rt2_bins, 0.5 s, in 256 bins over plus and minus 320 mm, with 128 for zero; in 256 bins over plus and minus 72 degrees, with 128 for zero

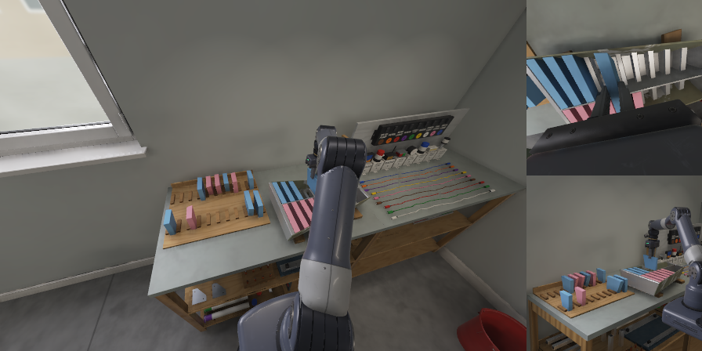R 587 -287 196, 0 0 -100, 1 -100 0, 18. Base. Camera 23 130 760, 73 -20 -65, -26 -97 0

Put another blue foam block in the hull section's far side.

0 126 128 101 128 128 128 219 128 128 128
